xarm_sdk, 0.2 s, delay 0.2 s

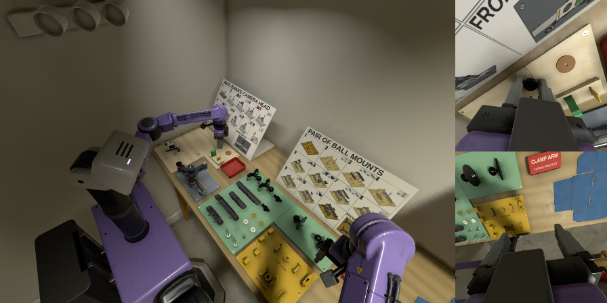R 401 -409 228, 0 0 -100, 0 -100 0, 94. L 592 355 14, 0 0 -100, -71 -70 0, 35. Base. Camera 102 -371 811, 42 57 -70, 79 -61 -2
right.set_servo_cartesian([401.4, -409.3, 227.9, -180.0, 0.0, 0.0])
right.set_gripper_position(850)
left.set_servo_cartesian([591.9, 355.1, 13.7, 180.0, -0.1, -45.4])
left.set_gripper_position(312)
base.move(0.0, 0.0, 0.0)

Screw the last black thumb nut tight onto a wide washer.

right.set_servo_cartesian([401.3, -409.2, 228.0, -180.0, 0.0, 0.0])
left.set_servo_cartesian([591.9, 354.9, 15.2, 180.0, 0.0, -45.2])
left.set_gripper_position(185)
base.move(0.0, -0.1, 0.0)
